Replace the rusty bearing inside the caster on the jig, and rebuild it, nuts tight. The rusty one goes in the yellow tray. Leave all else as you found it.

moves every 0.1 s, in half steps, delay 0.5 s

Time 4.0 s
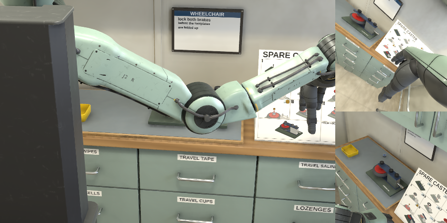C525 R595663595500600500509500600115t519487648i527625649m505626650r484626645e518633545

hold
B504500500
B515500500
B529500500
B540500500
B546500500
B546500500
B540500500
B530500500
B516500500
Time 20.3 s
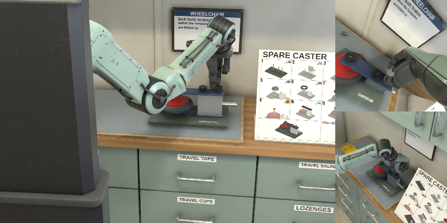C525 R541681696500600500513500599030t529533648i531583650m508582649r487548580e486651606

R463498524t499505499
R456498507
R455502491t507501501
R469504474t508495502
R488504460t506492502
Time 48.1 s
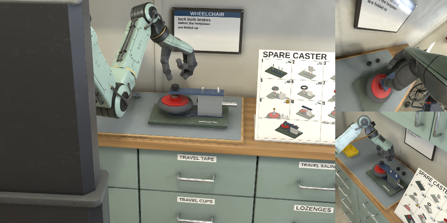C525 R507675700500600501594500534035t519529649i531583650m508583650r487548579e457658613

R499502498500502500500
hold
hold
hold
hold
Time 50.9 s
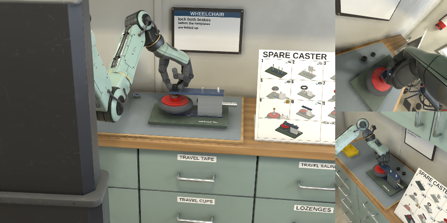C525 R506682696500600500598500520016t519537648i531573650m508572649r487548576e454660611

R498498504501422502500
R497498502503422501500t493534486r500501497
R498498501503424501500t497530488i496483494m500488494
R500498500501446502500t501514496i498493498m500493497r500501500
Rt505500500i500501500m500498499r500499502
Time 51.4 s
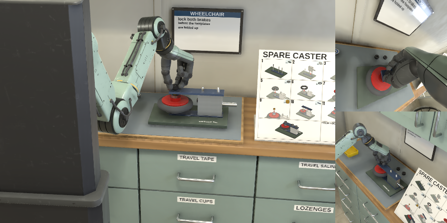C525 R506682696500600499568501573014t527538648i531574650m507568648r487549571e458665602

Rt505500500i500502500
Rt504500500i500502500m500499500
R499500498500500500500m500500499
Rt502499499i500502500m500501499
Rt500496499i500506499m500506499r500500501
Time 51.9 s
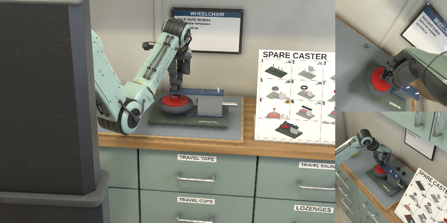C525 R506682696500600500513500599016t520537648i531573650m507572649r487550569e466664600

R498500501t498492500i499509500m500510500r500499505
Rt496494501i499507500m501511501r500499507
Rt497498501i499503501m501505501r500500507
R513500511t498501500
R531500528t499501500i500499500r500500502
R531500537m500499500r500500501
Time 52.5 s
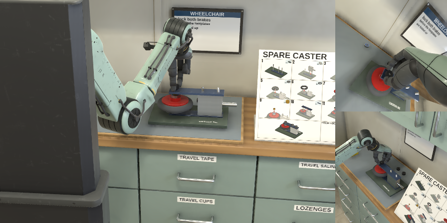C525 R506682696500600500513500599025t524533648i532578650m507576649r487549571e466663600

R516500539500500500500t499504500r500500501
R493500536t500507499
R472498531t502508499
R458498515t505508499
R452500498t509505500
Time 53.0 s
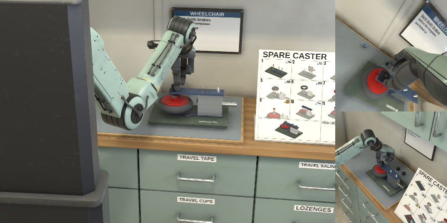C525 R510682700500600500513500599040t520524649i531583650m508583650r487548579e468661603

R462504478t509498501
R481502465t506493502
R507500464t502493502
R527502470t499492502
R539502487t497494501
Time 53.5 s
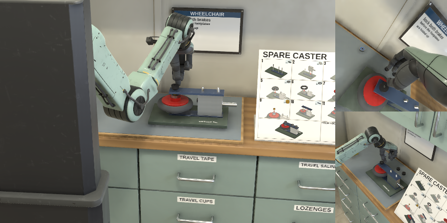C525 R506681707500600500512500599026t515537647i531583650m508583650r487548580e469658608

R545502501t492495500
R539500519t490501499
R522500533t490507499
R495500535t494510499
R472498531t498510499
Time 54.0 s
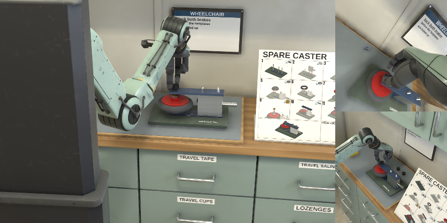C525 R505682700500600500513500599034t529529649i531583650m508583650r487548580e466662603

R458498515t502508499
R454498497t506505499
R463500480t511500501
R480502466t510493502
R501504455t506489503
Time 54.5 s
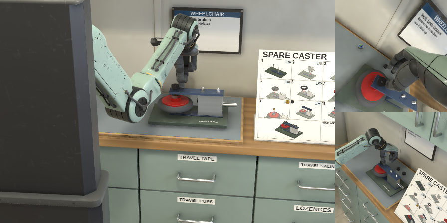C525 R510682705500600500513500599037t514527649i531583650m508583650r487548580e470658607

R523502449t501487503
R526500461t498490502
R514500485t496493501
Rt497499500
R498500501t497502499
